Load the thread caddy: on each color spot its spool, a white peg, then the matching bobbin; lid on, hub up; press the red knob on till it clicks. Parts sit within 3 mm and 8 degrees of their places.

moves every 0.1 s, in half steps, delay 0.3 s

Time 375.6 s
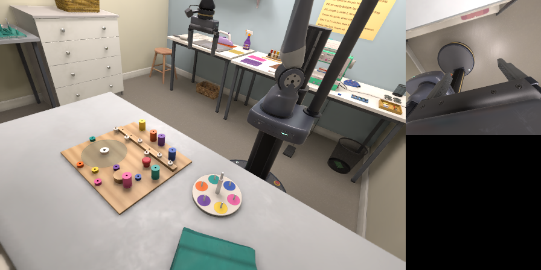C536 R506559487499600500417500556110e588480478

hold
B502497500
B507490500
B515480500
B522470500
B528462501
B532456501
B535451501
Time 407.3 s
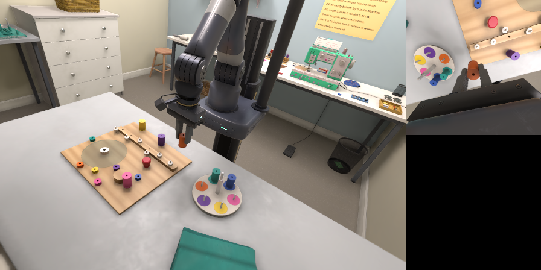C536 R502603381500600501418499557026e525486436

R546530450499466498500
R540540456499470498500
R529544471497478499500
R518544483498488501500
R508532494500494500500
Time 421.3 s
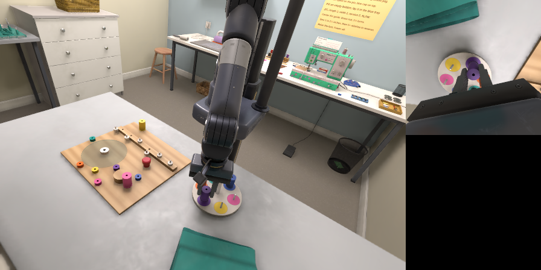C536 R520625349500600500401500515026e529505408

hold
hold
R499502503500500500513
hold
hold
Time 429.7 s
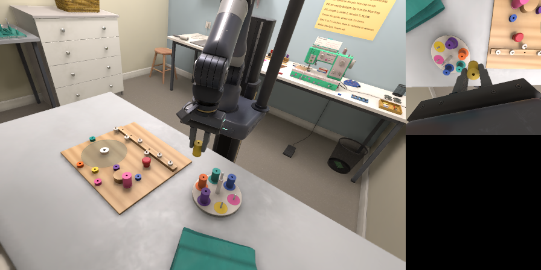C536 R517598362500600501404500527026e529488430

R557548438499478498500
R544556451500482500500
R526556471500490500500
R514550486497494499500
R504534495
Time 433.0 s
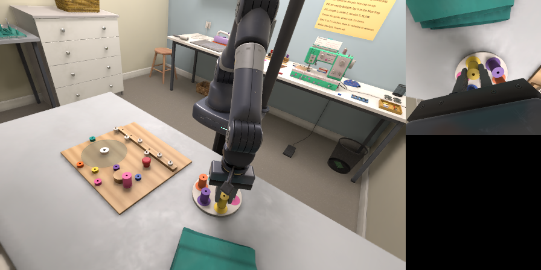C536 R533624344500600500400500505026e535507405

R499508503
R499506503
hold
hold
R499498503
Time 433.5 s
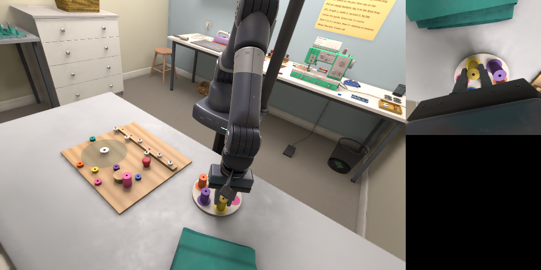C536 R533626344500600500400500505026e535508404

hold
hold
hold
R498498501500500500513
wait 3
R499496503
R499492503
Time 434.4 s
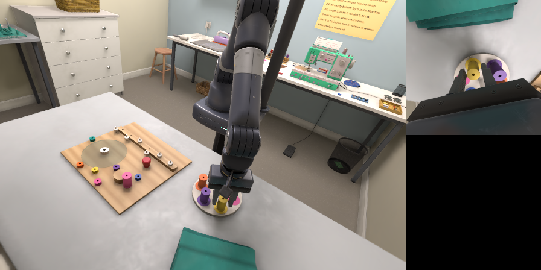C536 R533626344500600500400500505039e535508404

R499484503
R499476503
R498464504
R494450506500502500500
R486440514500504500490
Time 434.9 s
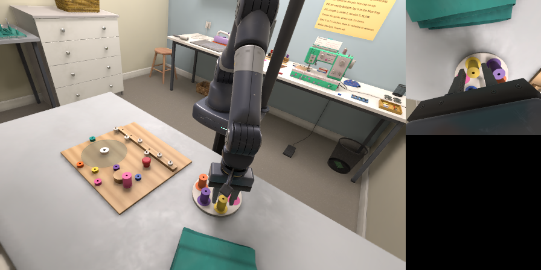C536 R533624344500600500400500505039e535507406

R470434527500510500500
R451438542500514500500
R437454557500518500500
R428470565500522500500
R423484568500524500500
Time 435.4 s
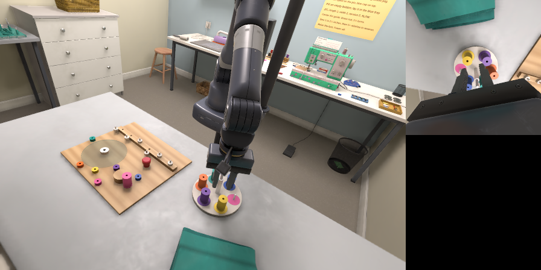C536 R525607351500600500401500513029e533497416

R423492568500524500500
R421496569500526500500
R423500568500526500500
R423506568501524502500
R423512568501524502500
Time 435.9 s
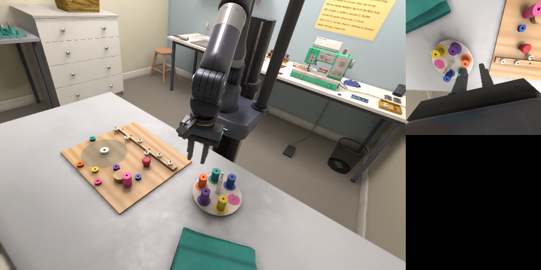C536 R504604369500600499407501536029e525490429

R426520566502522499500
R430530561500522500500
R441544552501518502500
R457550541501514502500
R473548525500508500500
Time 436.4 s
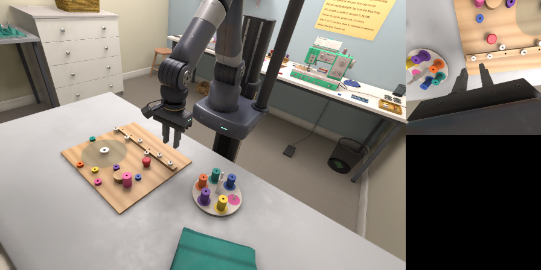C536 R486609385501600500415501553029e516489435

R486540514500504500500
R494528506
R498516501
R500508500
hold
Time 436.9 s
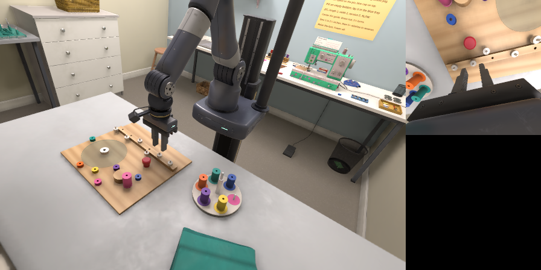C536 R479621391500600500420500559029e508494431

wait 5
R501500502
hold
hold
R501512502
R501524502
R500530500
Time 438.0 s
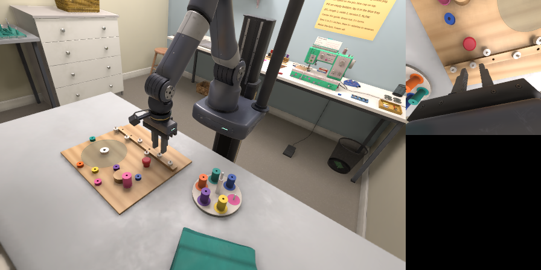C536 R479622391500600500420500559029e507494430

R500528500
R501522502
R501512502500500500482
R501506502
hold
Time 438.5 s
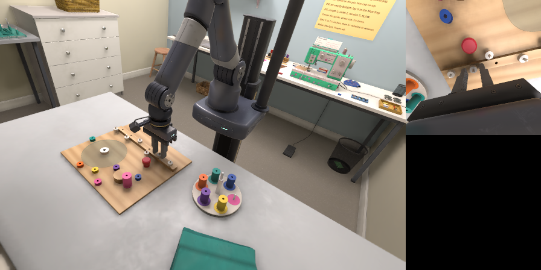C536 R479629391500600500420500559029e504498426

hold
hold
R499486503500500500494
R501470502
R504454499
R514446496500496500500
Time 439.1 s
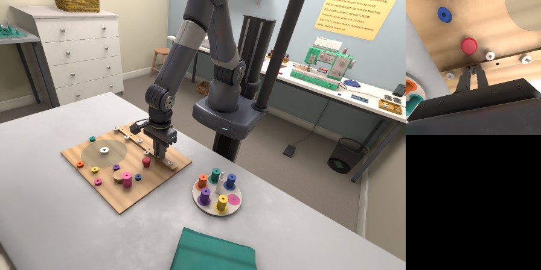C536 R479629391500600500420500559016e505498426

R533442488500490500500
R553444482500484500500
R572456474500478500500
R583472469500474500500
R589486467500472500500
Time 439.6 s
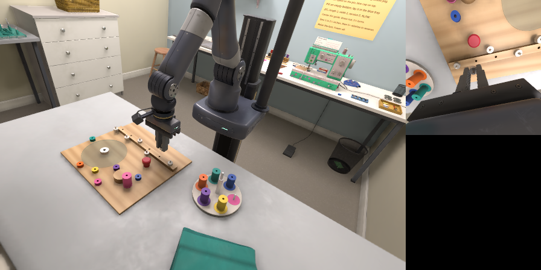C536 R486615388500600500416500554016e514490433

R590494466499472498500
R592498465499472498500
R590500466499472498500
R584504471499474498500
R573510473499476498500
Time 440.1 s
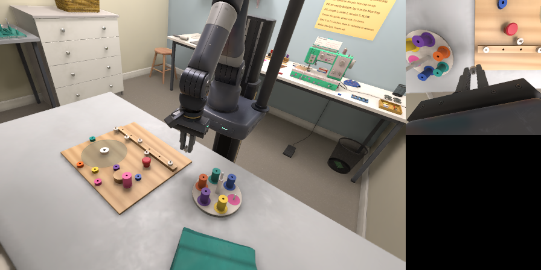C536 R507611380500600500406499533016e526488431

R558516478500482500500
R540518485500488500500
R523518492499492498500
R509514499
R501508502
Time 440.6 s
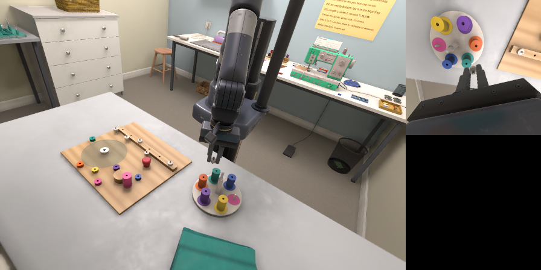C536 R527614372499600500401499512016e534490426

hold
hold
hold
hold
hold
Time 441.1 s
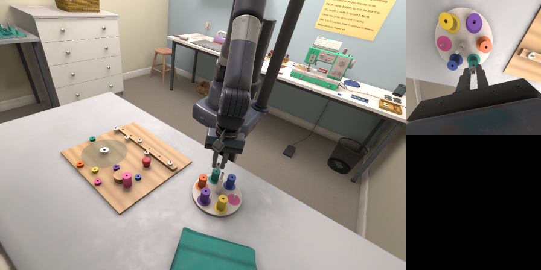C536 R530616371500600500400500510016e534492424

R501500502
R499504503
R499508503
R498508501
R498508501
R498510501
R499512503
R499510503
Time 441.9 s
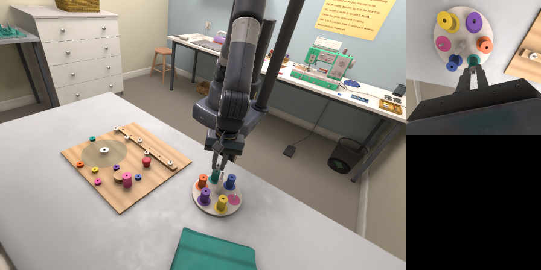C536 R530618371500600500400500510016e534492423

R499510503
R501510502
R500506500
R498498501
hold
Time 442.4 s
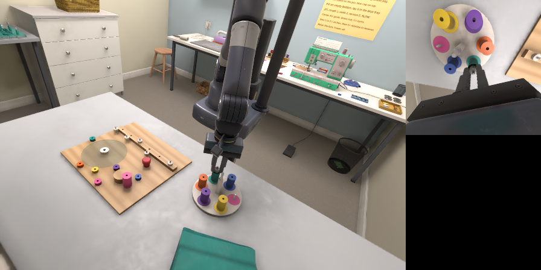C536 R530621371500600500401500510016e534494421

hold
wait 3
R501500502500500500513
hold
hold
R498498501
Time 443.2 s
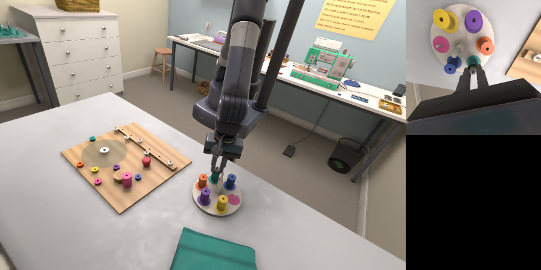C536 R529621371500600500401500510016e534494421

R498494501
R498480501
R496466501
R486454500500504500500
R466454496500508500500
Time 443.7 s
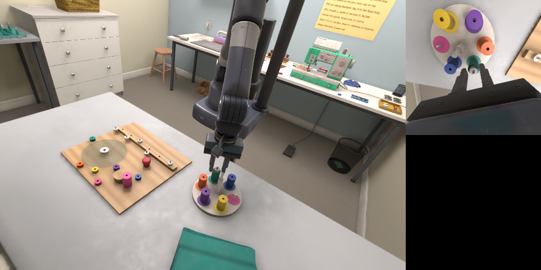C536 R530621371500600500400500510029e534493422

R438466491500512500500
R416480486500516500510
R405492484500520500500
R400498483500522500500
R397500482500522500500
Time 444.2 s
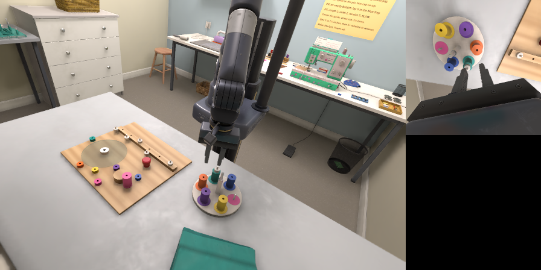C536 R520610369500600500401500517031e529490427

R397500482501522502500
R397500482501522502500
R400498483498520501500
R400500483498520501500
R402504483498520501500
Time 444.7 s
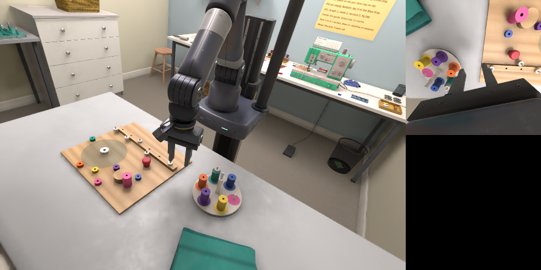C536 R489610364500600501408500538039e515496422

R410512483500520500500
R423518486501516502500
R447528492499512503500
R469530497
R484524498498504501500
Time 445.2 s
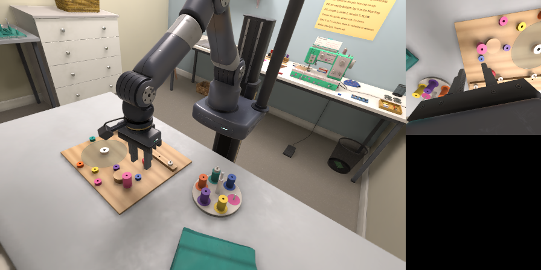C536 R466612359501600500415501553039e502506417

R496516501500502500500
R499508503
R501502502
hold
hold
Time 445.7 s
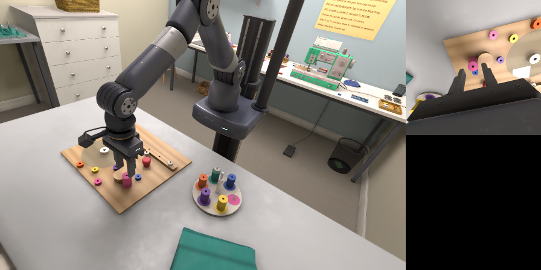C536 R460618358500600500418500557039e498510415

hold
R501510502
R501524502
R501532502
R500530500
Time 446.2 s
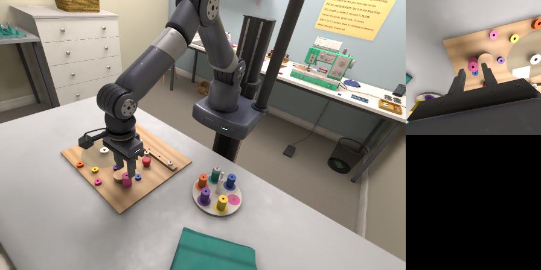C536 R460619358500600500418500557039e498511415

R501522502
R501512502498500501482
hold
R499502503500500500500
hold
